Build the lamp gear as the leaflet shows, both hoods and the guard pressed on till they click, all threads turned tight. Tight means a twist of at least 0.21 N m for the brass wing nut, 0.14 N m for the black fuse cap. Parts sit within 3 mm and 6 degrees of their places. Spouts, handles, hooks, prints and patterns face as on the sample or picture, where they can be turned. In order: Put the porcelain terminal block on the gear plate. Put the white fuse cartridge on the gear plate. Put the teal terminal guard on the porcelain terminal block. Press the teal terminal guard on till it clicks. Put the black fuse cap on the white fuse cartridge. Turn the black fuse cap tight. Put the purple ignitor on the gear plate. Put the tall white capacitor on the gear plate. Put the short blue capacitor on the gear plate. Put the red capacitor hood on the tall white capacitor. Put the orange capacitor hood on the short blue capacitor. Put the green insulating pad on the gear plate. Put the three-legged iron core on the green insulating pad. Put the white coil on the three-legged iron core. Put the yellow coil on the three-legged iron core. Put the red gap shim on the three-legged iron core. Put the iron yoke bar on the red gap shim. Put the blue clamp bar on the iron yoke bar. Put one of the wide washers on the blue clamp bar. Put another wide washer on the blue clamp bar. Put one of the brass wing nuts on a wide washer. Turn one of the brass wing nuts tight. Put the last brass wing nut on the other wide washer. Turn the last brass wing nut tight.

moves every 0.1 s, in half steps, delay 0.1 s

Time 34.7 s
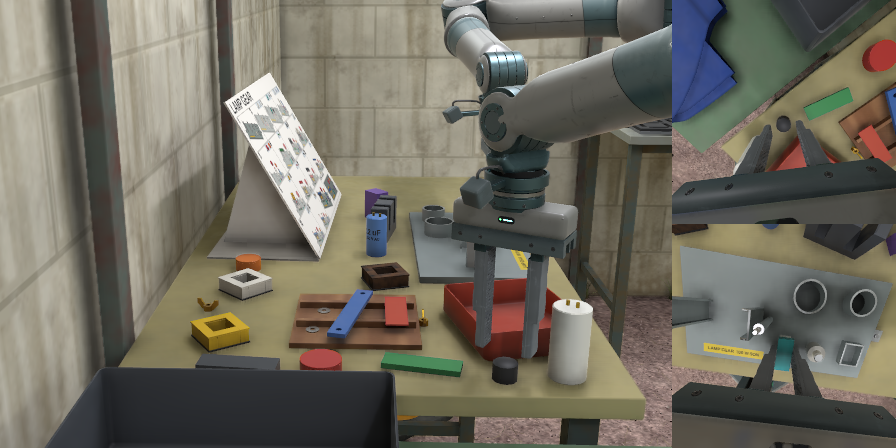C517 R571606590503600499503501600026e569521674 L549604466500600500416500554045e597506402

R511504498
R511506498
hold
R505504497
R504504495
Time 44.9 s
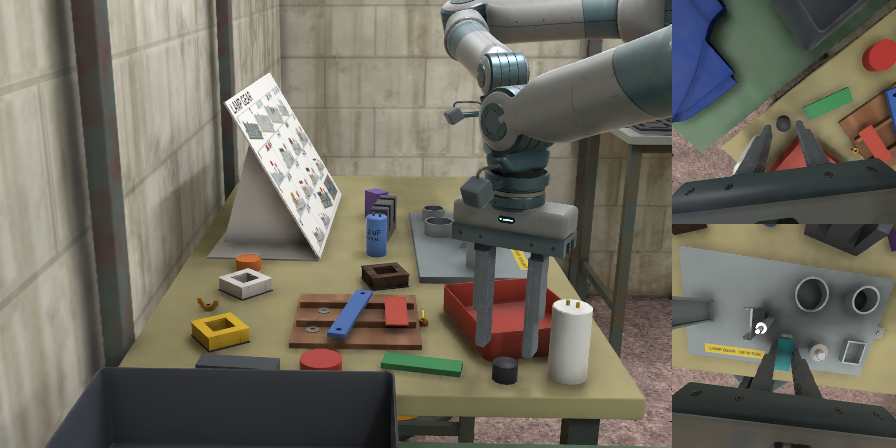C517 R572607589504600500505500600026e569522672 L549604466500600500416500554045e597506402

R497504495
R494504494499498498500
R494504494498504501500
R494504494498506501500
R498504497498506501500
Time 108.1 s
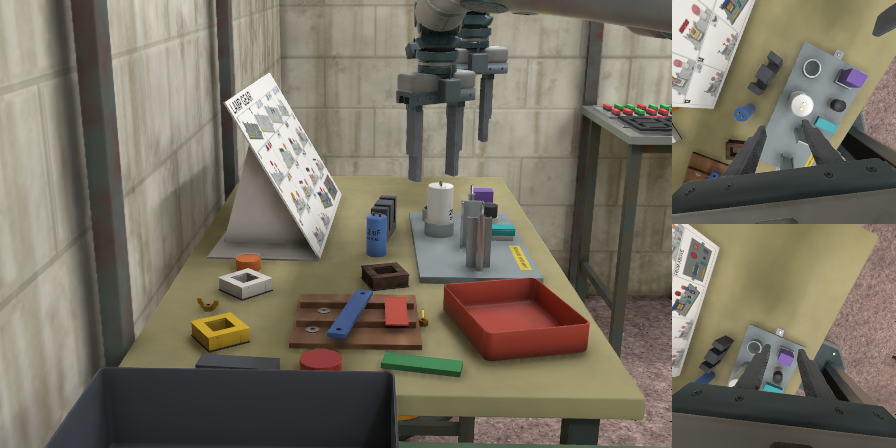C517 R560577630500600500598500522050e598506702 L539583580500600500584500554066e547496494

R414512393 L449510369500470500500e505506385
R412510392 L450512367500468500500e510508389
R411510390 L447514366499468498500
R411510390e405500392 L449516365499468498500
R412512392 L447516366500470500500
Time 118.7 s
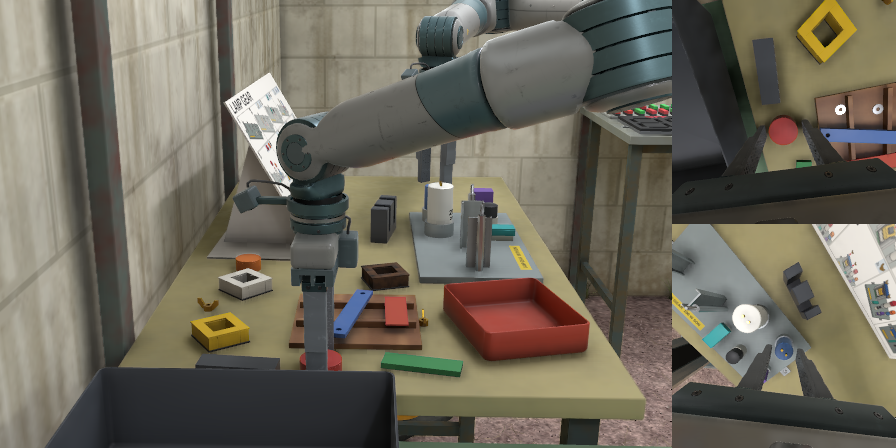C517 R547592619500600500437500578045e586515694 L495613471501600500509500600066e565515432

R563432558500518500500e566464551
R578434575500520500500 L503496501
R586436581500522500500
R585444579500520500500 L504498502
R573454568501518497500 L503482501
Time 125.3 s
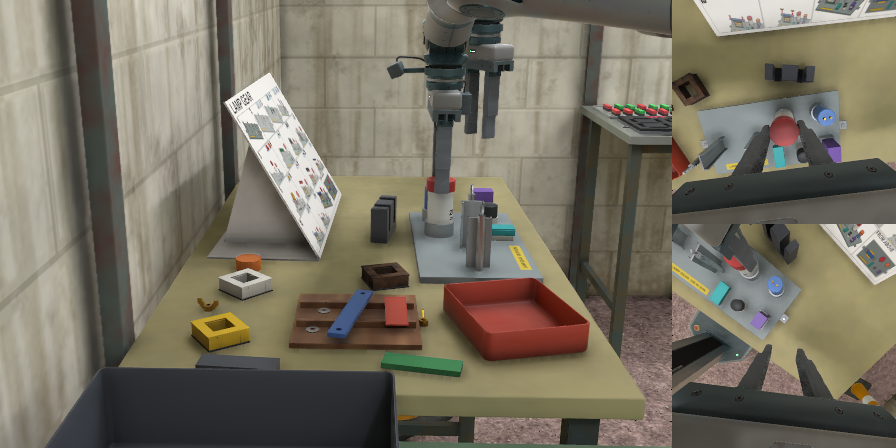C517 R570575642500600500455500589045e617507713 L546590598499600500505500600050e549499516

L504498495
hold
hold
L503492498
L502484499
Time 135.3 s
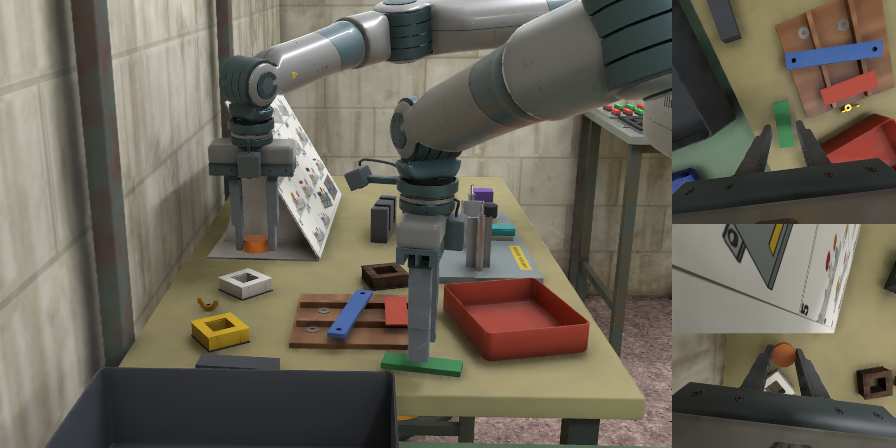C517 R471601558499600510600501495040e530519612 L526608473500600500526500597045e561508403

R618428502
R622436525e515452587 Le498502501
R624444547499502498500
R621454562
R620460575
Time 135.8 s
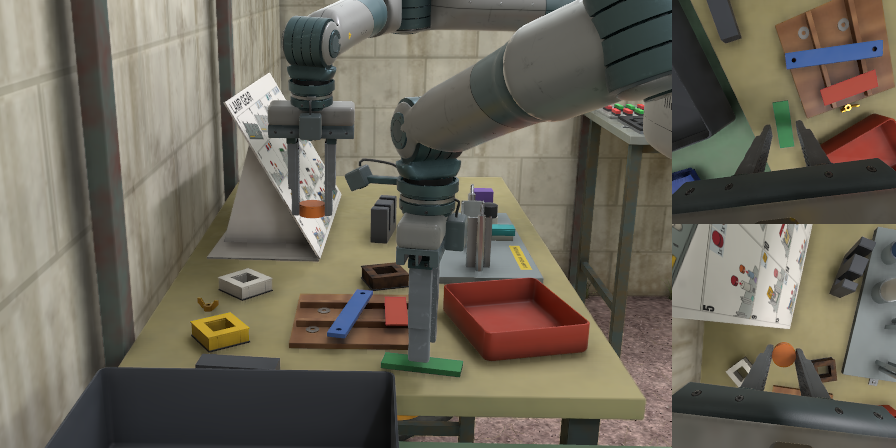C517 R495588563499600510600502496040e534509632 L526608473500600500526500597045e561508403

R613466584
R608470591
R604474599
R600478603
R595482608e567490611
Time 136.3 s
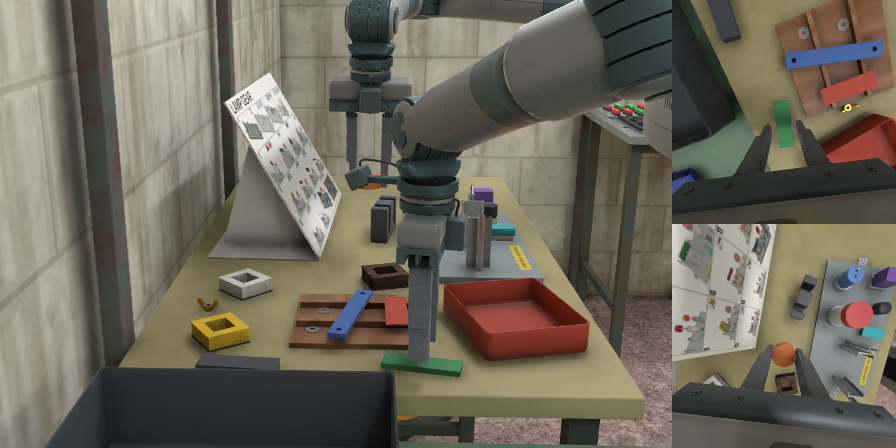C517 R515583579499600509600501496040e541506651 L526608473500600500526500597045e562508403

R593486612e574488607
R590492614501500497500
R588498615
R584506613
R581516608
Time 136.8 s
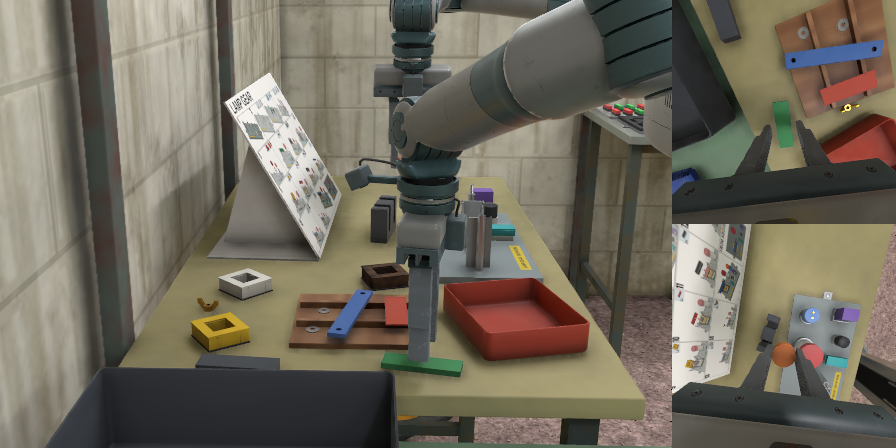C517 R534581602500600509600501496040e557504674 L526608473500600500526500597045e561508403

R572530592502500499490
R556544569
R537546546
R521540523e521520515
R510528508e506510506 Le494498506
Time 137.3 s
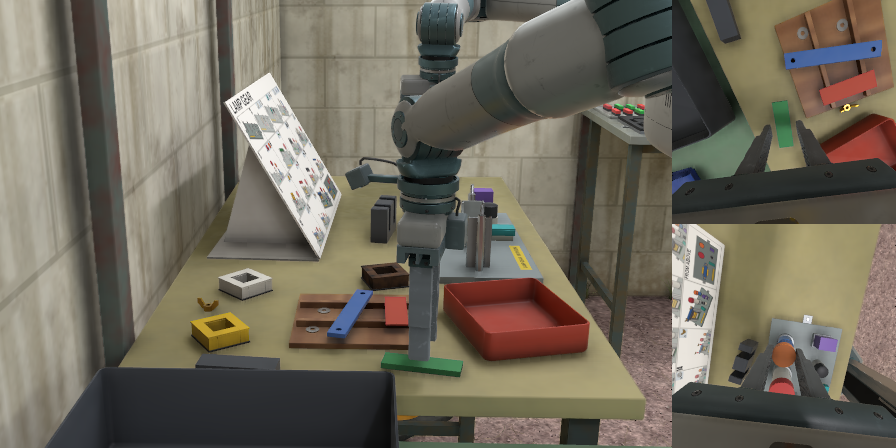C517 R546588618500600510600500496040e574509690 L526608473500600500526500597045e561508403

hold
hold
hold
L503498501
hold
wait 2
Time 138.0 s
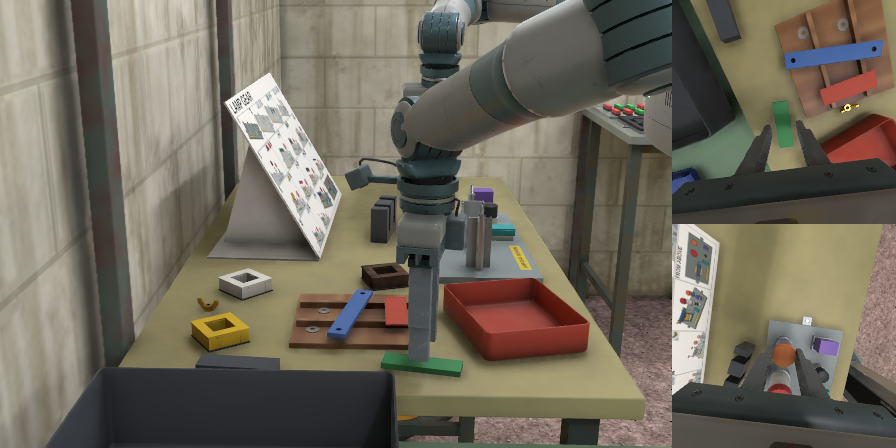C517 R546591619500599510600500496040e575510691 L526608473500600500526500597045e561507403

hold
R501498497
hold
R501500497
hold
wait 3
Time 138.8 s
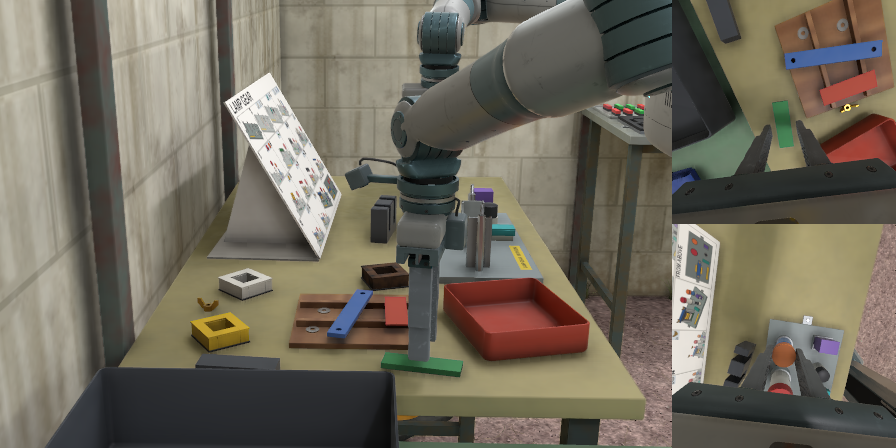C517 R546591619500599510600500496040e575510690 L526608473500600500526500597045e561507403

R501500502502500499500
R501502502504500500500
R501506502
R502510499
R503512501
R503514501
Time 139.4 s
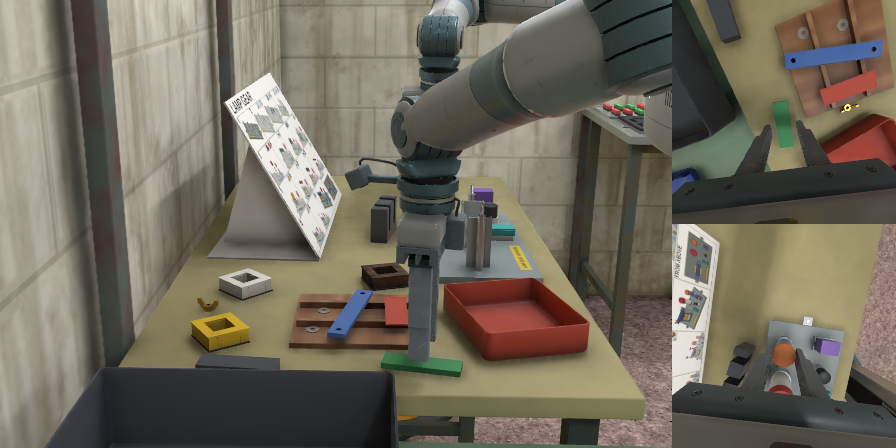C517 R546592619501599512600500496040e574511690 L526608473500600500526500597045e561507403

R503514501
R502512499
R502512499
hold
R500500500500500500500
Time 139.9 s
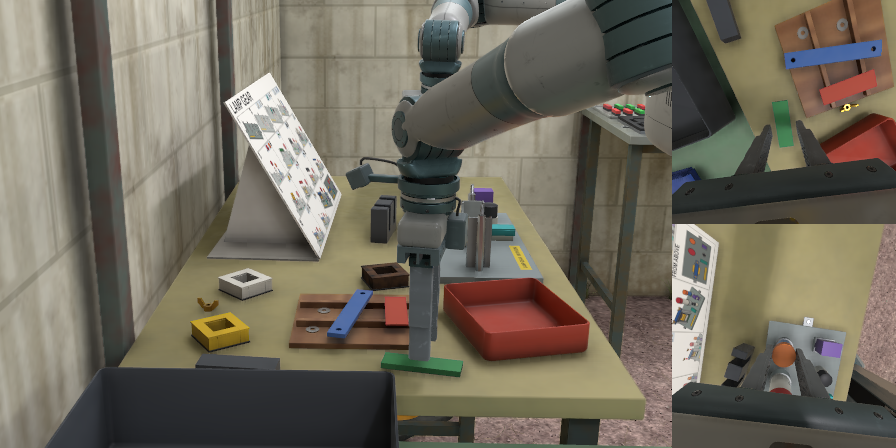C517 R546594619500599513600500496040e573512689 L526608473500600500526500597045e561507403

R502498499
R503492501500500500500
hold
hold
hold
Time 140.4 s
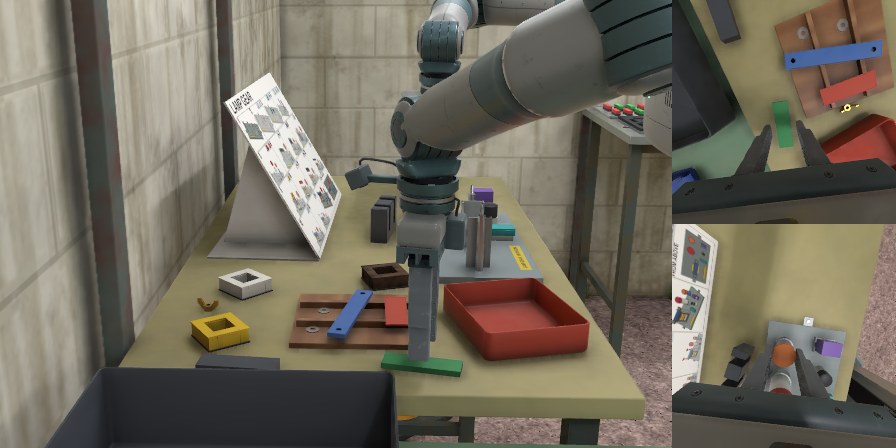C517 R546594619500599513600500496040e573512689 L526608473500600500526500597045e561507403

R500498500
R499500498497502499500
R499502498496502500500
R502502496
R507502496496500500500
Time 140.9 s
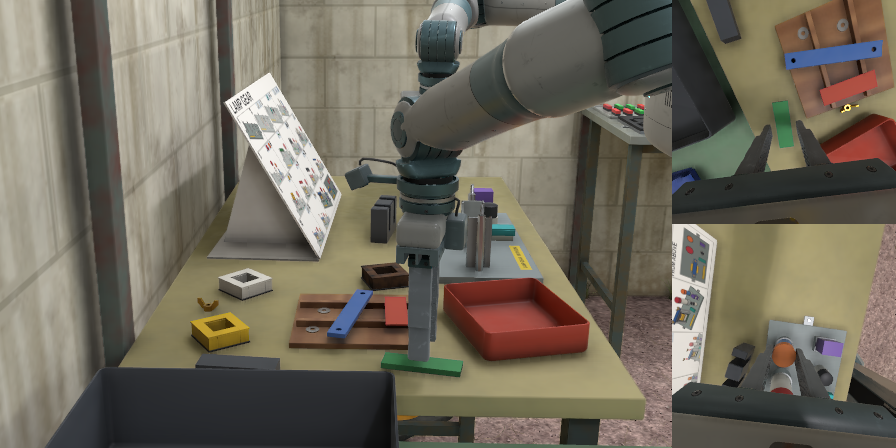C517 R546594619501599511600500495040e574512690 L526608473500600500526500597045e561507403

R509500499
R509500504
R504498507
R497498507
R494498501
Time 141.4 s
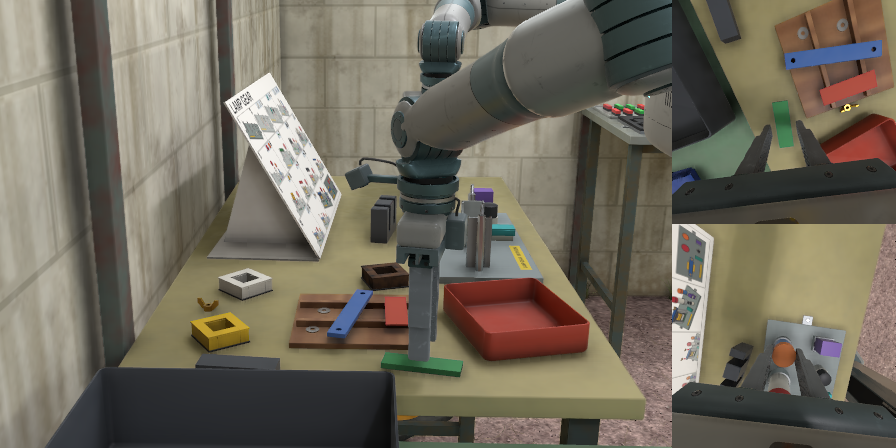C517 R547595619501600510600500495040e575513691 L526608473500600500526500597045e561507403

R495498496
R500500493
R506500494
R506498499
R504498502
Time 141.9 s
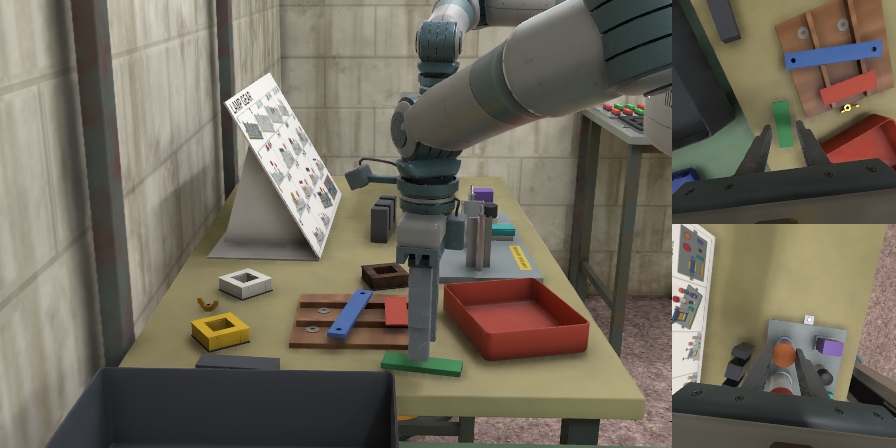C517 R546595618501600510600500495040e575513690 L526608473500600500526500597045e561507403

hold
hold
hold
R503506501
R503514501
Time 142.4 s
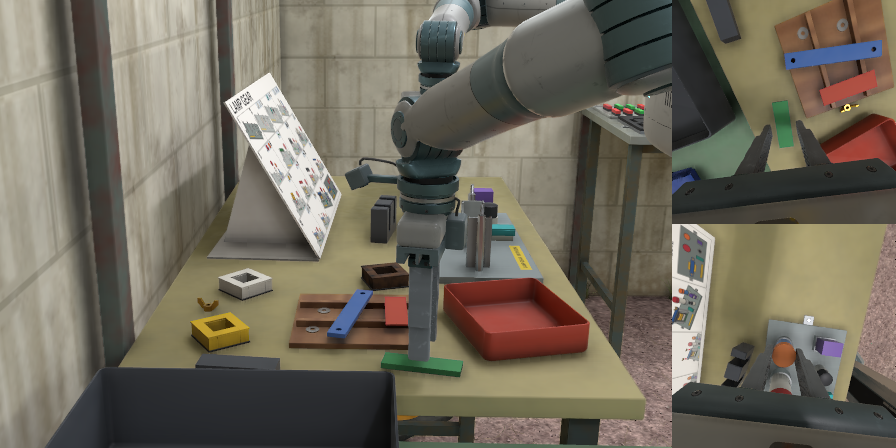C517 R546595619501600510600500495040e575513691 L526608473500600500526500597045e561507403

R503518501
R502520499
R502522499500500500500
hold
hold
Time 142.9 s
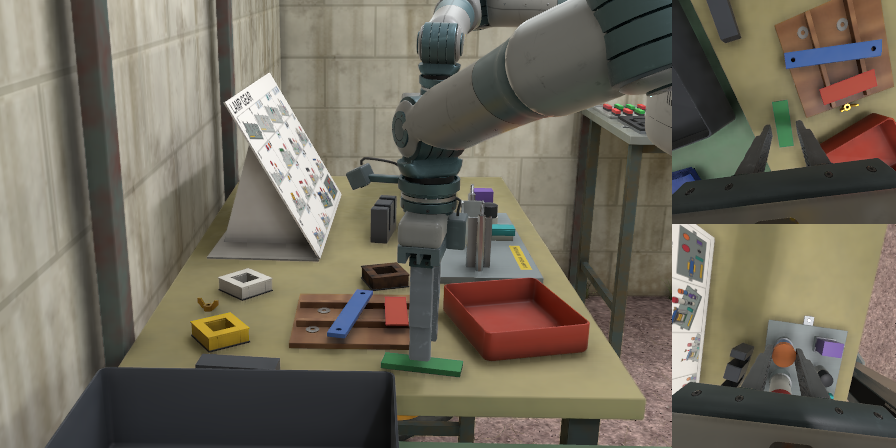C517 R546595619501599510600500495040e575514690 L526608473500600500526500597045e561507403

hold
R503510501 L500514500
R503500501500500500511 L500526500
L500532500
R502494499 L501524502
R503478498 L503512501
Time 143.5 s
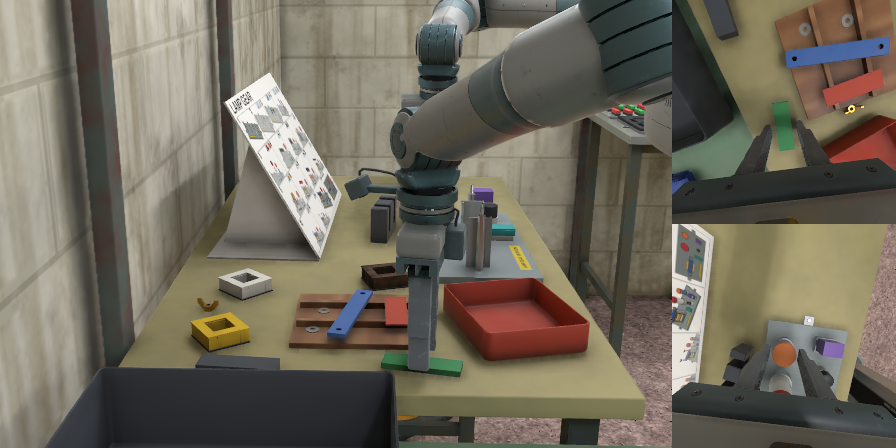C517 R546596619501599511600499495051e574514690 L525612473500600500526500597045e560510404

R503466498 L504504500500500500480
R498458497498502501500
R489454493
R469460484496508500500e482472485
R446466472494512501500e469478476 L503498501
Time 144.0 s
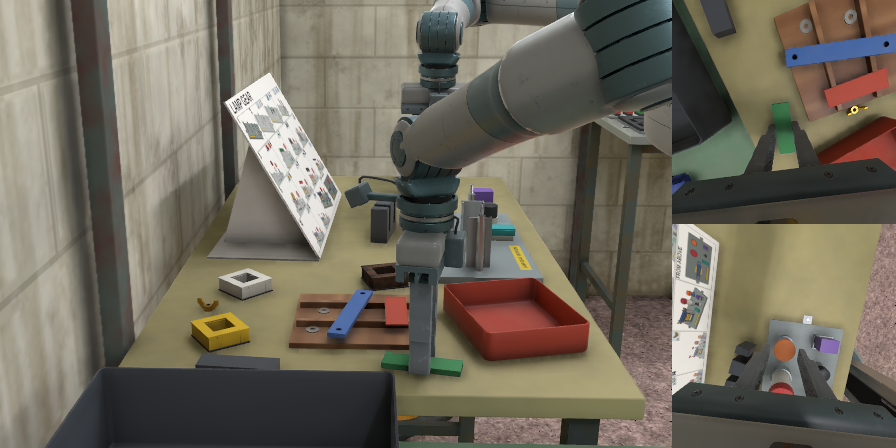C517 R546590618501600510600500494051e575511690 L526613473500600500526500597029e560510404

R422476456491516501500e452486463 L503484501500502500500
R408486448489518502494e447498455 L503464505500506500500
R408500448489518502500e445506456 L510440524500516500500
R421518454490516503500e456516461 L520430549500528500500
R443532467492514502500 L530424580498540501500
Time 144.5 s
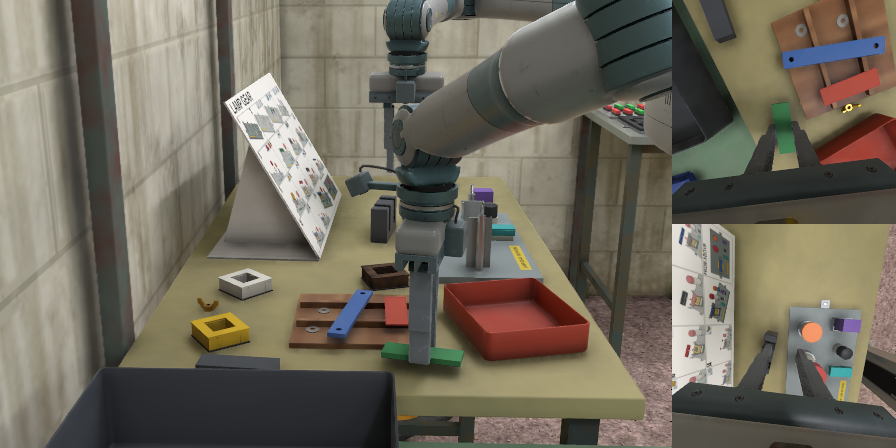C517 R528586609501600503598499482045e564509682 L526607475500600500531500595029e559506405

R464544479492512502500 L540434605498546501500e441464566
R483540491 L544442620500548500500e429460584
R493530497 L546450627500550500500
R502518499 L547456628502550499500
R502506499 L547456628502550499500
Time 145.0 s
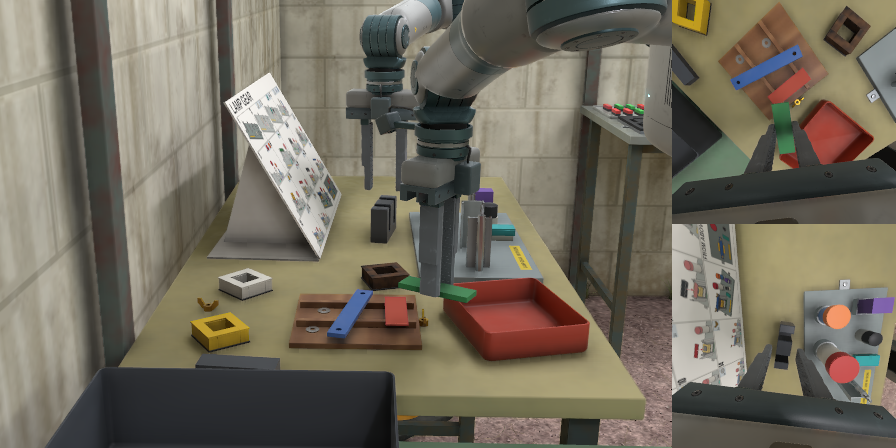C517 R522593605501600499597499476045e562512679 L533596495499600499558501582029e549499417

L546456627502548499500e436468618
L549456627500550500500e439466628
L547456628500550500500e447466632
L549458627500550500500e454472633
L547458628502548499500e464470634
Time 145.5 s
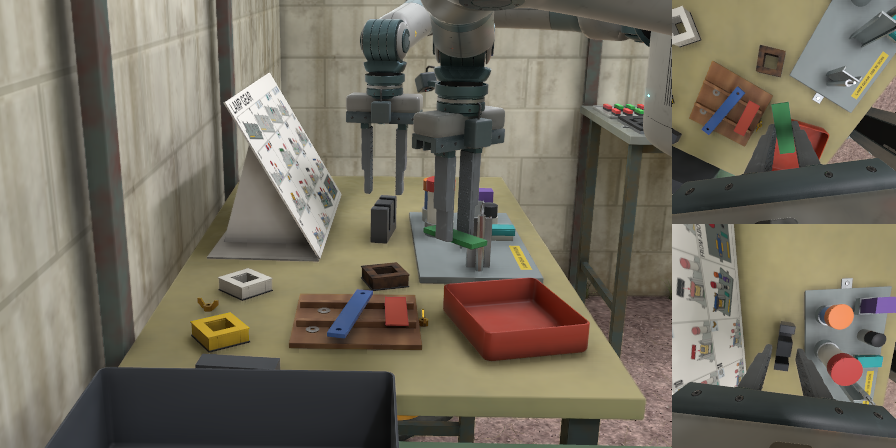C517 R522594605500600499597499476045e562513679 L543586525499600499585501553029e533491448

R502498499 L547460628502548499500
L549466627502550499500
L549474627502550499500
L544492620500546500500
L541510606500542500500e492516622
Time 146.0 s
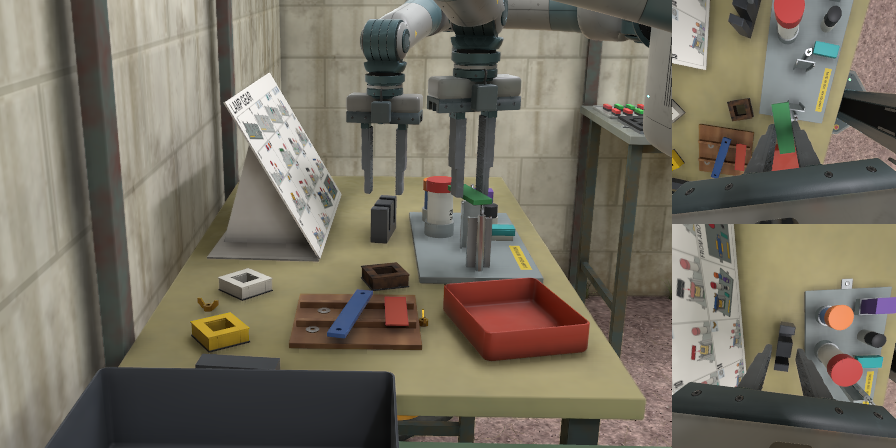C517 R522594605500600499597499476045e562513680 L551579549500600500597500523029e529487472

L531532579500536500500e494528595
L522546552503530501500e494536560
L511548526503520501500
L506536510
L504520502
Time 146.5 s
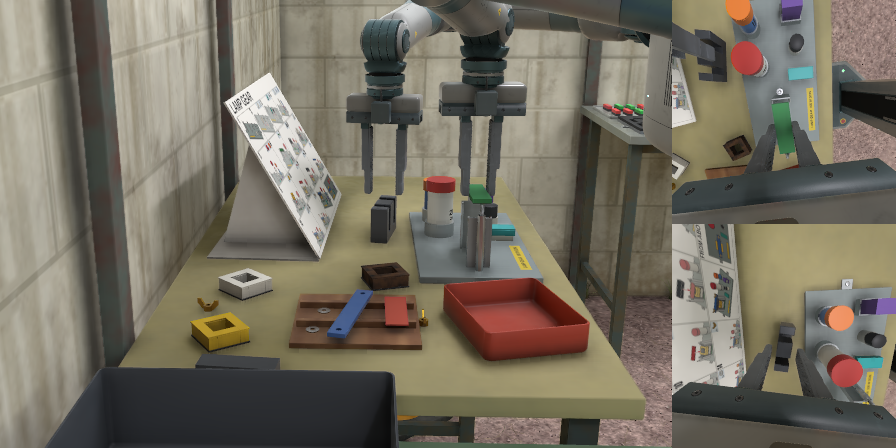C517 R522594606500600499597499476045e562513679 L557585566500600499600500497029e527492491

hold
hold
hold
hold
hold
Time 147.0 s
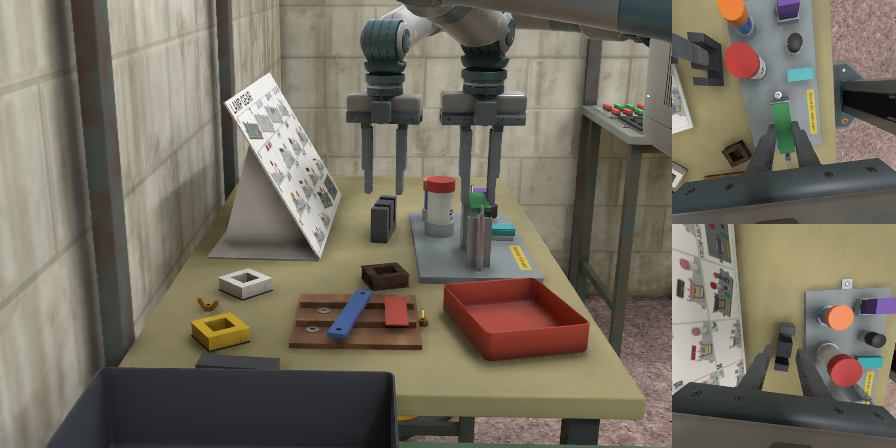C517 R522594605500600499597499476045e562513680 L557588567500600500600500496029e527494492

hold
R502498496 L501500495
L500500493
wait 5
L502500499
L501502497
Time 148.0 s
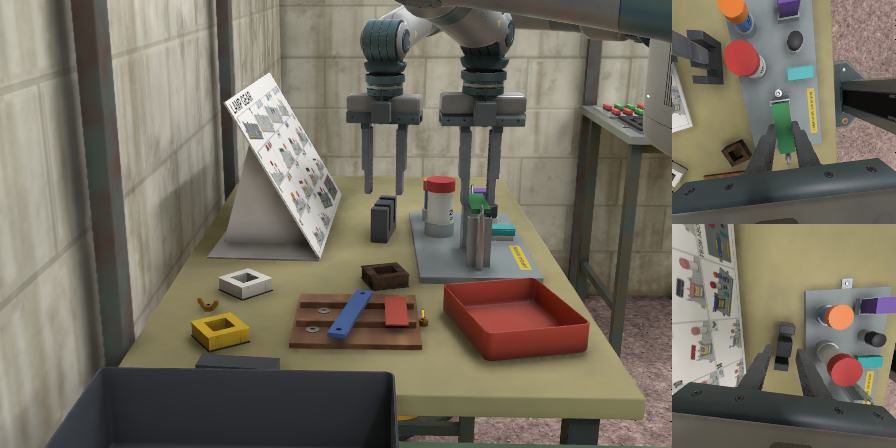C517 R522594605500600499597499476045e562513679 L557588566500600500600500496029e527494492

L501506497
L501508497
L502510499
L503512498
L503512498
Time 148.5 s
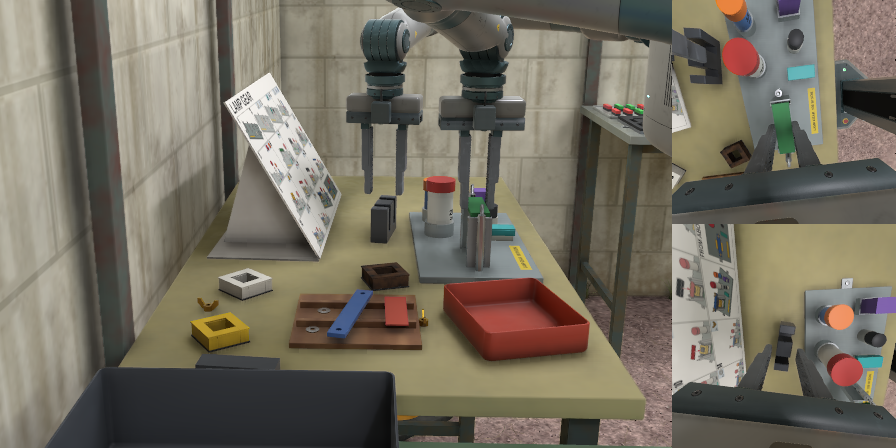C517 R522594605500600499597499476045e562513679 L557590566500600500600500496029e526496492

L502514496
L501514497
L502514496
L502514496
L502514496
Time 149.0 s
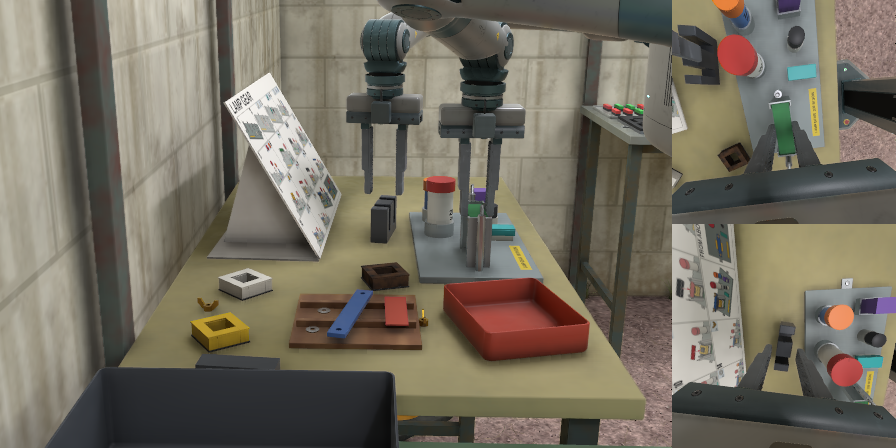C517 R522594605500600499597499476045e562513679 L557593566500600500600500496029e526498492

L502514496
L502514496
L502512496
L501512497
L501514497
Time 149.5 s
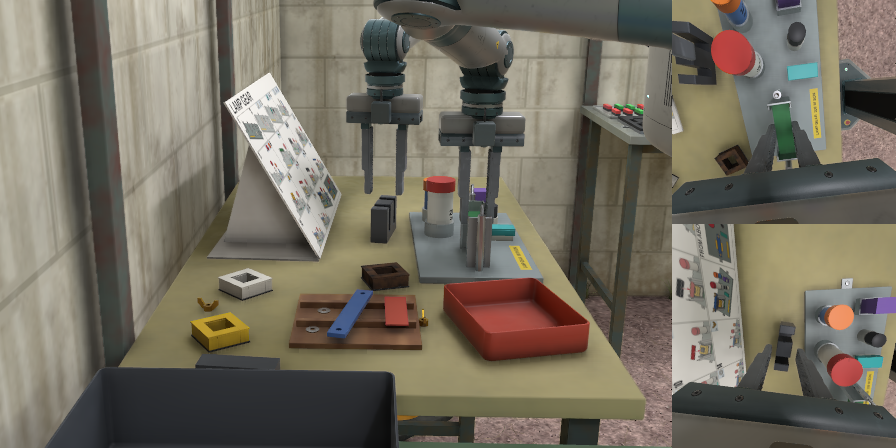C517 R522594605500600499597499476045e562513679 L557596566500600500600500496029e526500492

L501514497
L502514496
L502514496
L502514496
L502512496
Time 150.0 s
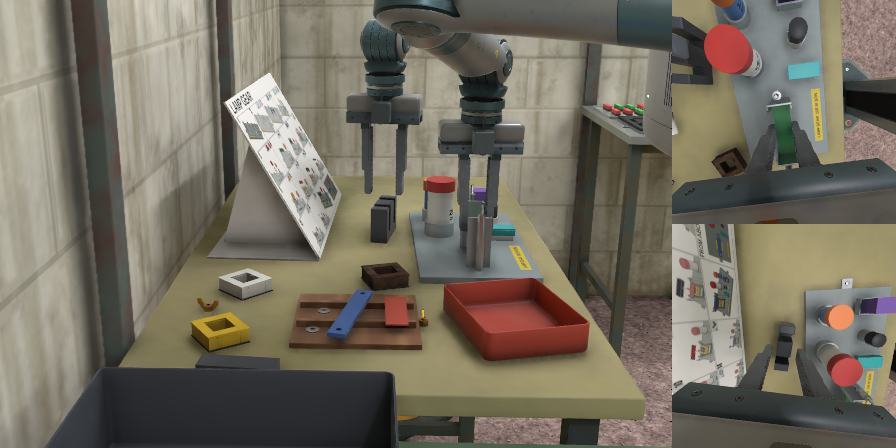C517 R522594605500600499597499476045e562513679 L557600566500600500600500496029e526503493

L501512497
L501512497
L501514497
L502514496
L502514496
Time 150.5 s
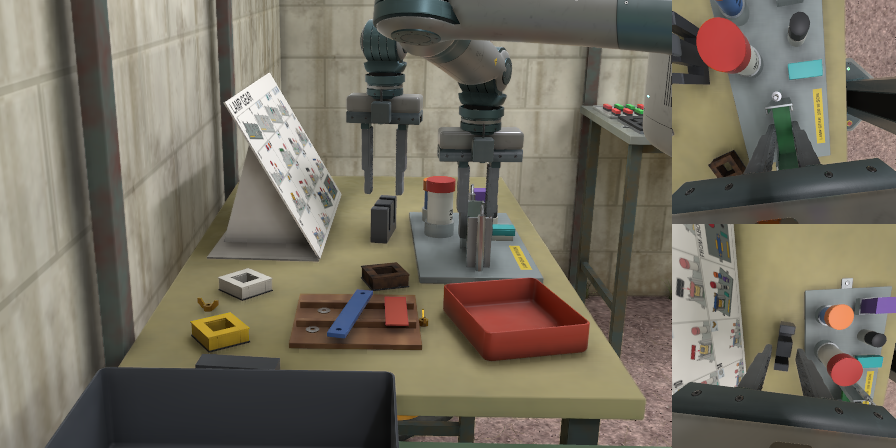C517 R522594605500600499597499476045e562513679 L557603566500600500600500496029e525505493

L502512496
L502512496
L502512496
L501514497
L501514497
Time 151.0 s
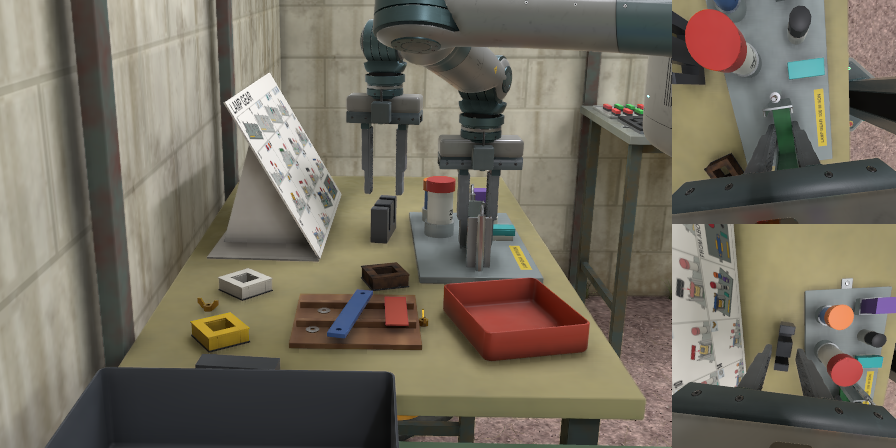C517 R522594605500600499597499476045e562513679 L557606566500600500600500496029e525508494

L501514497
L502514496
L502514496
L502514496
L501512497
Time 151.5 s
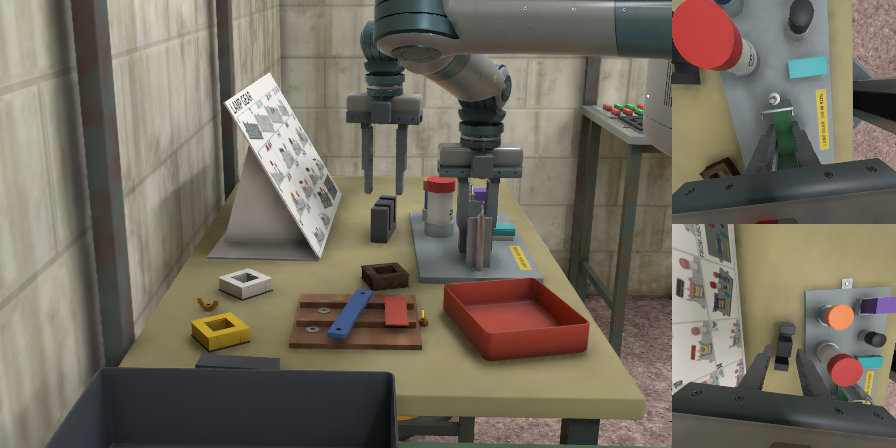C517 R522594605500600499597499476045e562513679 L557609566500600500600500496029e525510494

L501510497
Le500500504
hold
R501498497
hold
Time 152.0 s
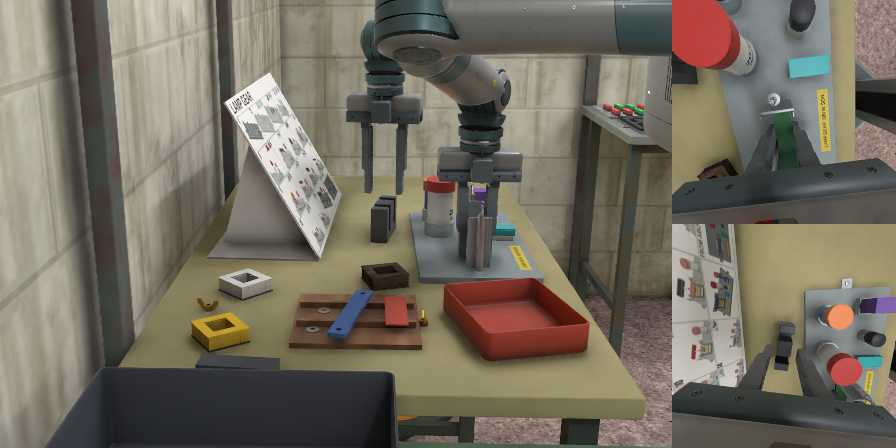C517 R522594605500600499597499476045e562512679 L557610566500600500600500496029e525510494

hold
R502512496
R502528496503502501500
R503544498
R502548499
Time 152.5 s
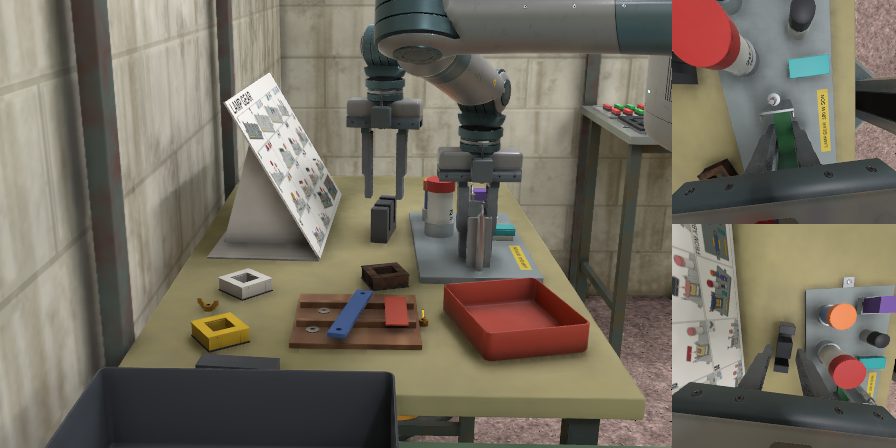C517 R522597605500600500597500476045e561513679 L557610566500600500600500496029e525510494

R502542499
R503530498
hold
hold
hold
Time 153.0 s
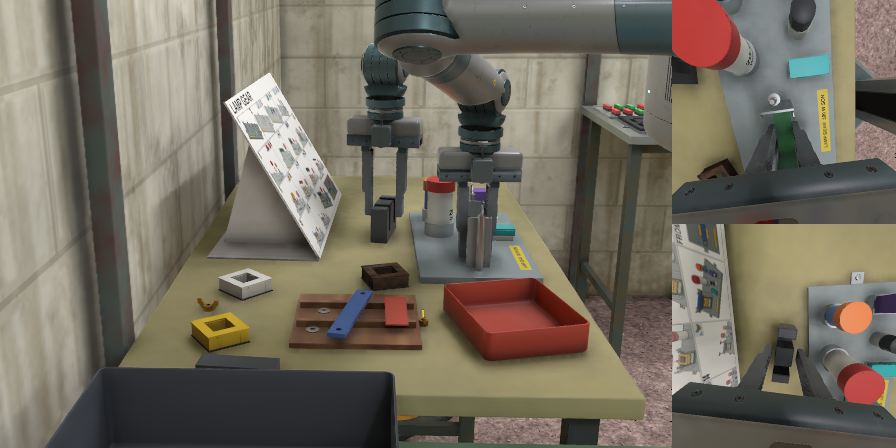C517 R522604605500600500597500475045e561518678 L557610566500600500600500496029e525510494

R501498497500500500476
hold
hold
hold
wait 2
L502500496500500500511
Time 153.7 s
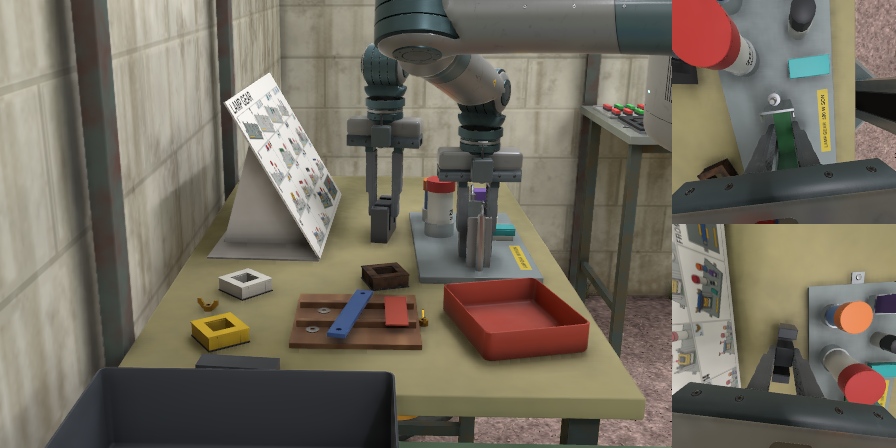C517 R522604605500600500597500475030e561518678 L557610566500600500600500496029e525510494

L502496496
L501486497500498500500
L499472498500496500500
L491468496500482500500
L480470491500468500500
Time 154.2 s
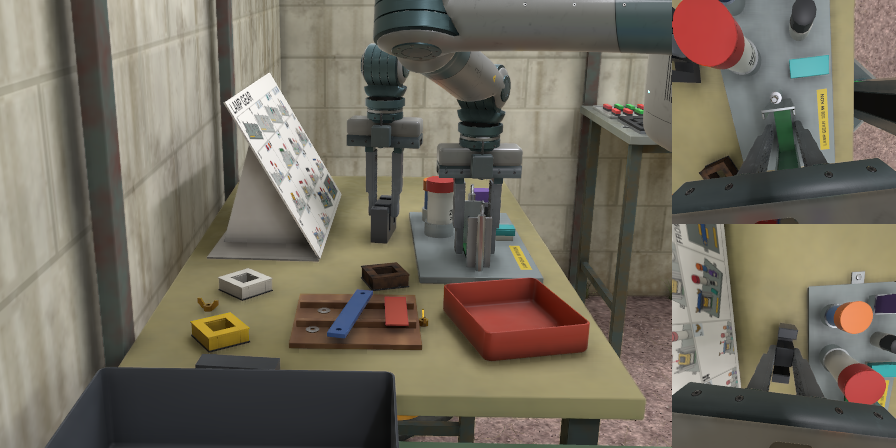C517 R522604605500600500597500475030e561518678 L557607566500600500600500499040e525508494

L463476485500446500500
L448482480500430500533
L437486477500418500500
L430490477500414500500
L427492476500410500500
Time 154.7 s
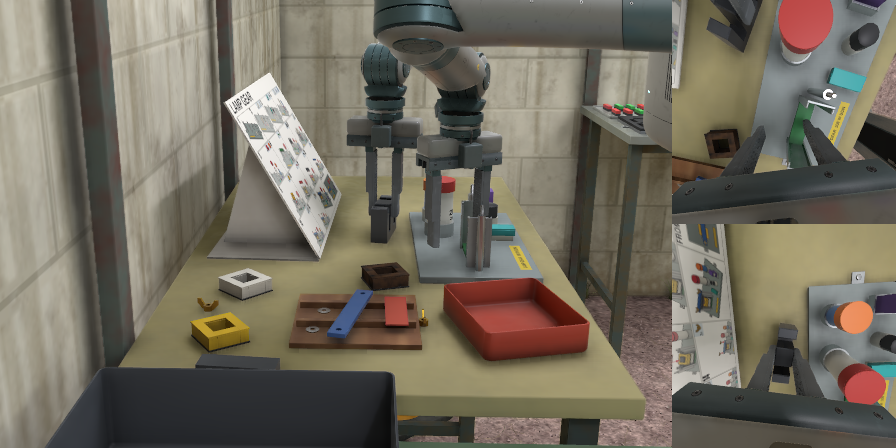C517 R522604605500600500597500475030e561518678 L547604563500600500591500541073e525507487

L427494476500410500500e500502461
L426494474501410502500e501498462
L426494474501410502500e501498467
L426496474501408502500
L426494474500408500500
